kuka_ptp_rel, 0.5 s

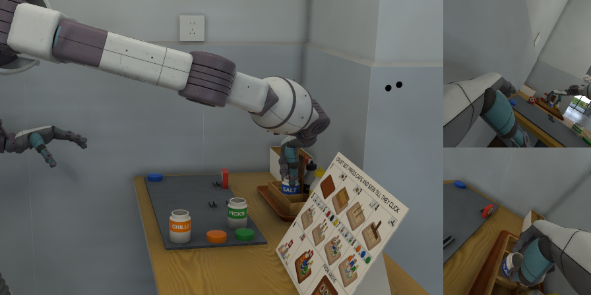R joints 85 50 -89 57 126 -48 -66, 824 -427 91, 3 4 -100, 60 80 5, 35, tips 21 27 153, 33 80 155, 9 85 155. L joints -27 31 -5 133 82 -9 -2, 371 115 136, 35 -85 -38, -92 -25 -29, 119, tips 21 14 152, 30 -130 154, 6 -130 154. Torso joints 532. Base. Camera -662 -1641 672, 68 69 -25, 72 -70 2

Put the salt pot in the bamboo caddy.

R: PTP_REL {A1 0.65, A2 0.54, A3 -0.07, A4 0.98, A5 -0.51, A6 -0.20, A7 0.93}
R: GRIP(37.3)
R: SET_thumb({thumb_x -2.1, thumb_y -21.9, thumb_z 4.9})
R: SET_index({index_x 1.3, index_y 9.5, index_z 2.4})
R: SET_middle({middle_x 0.4, middle_y 13.4, middle_z 4.5})
L: PTP_REL {A1 -0.05, A2 0.08, A3 -0.03, A4 0.01, A5 0.16, A6 0.10, A7 -0.14}
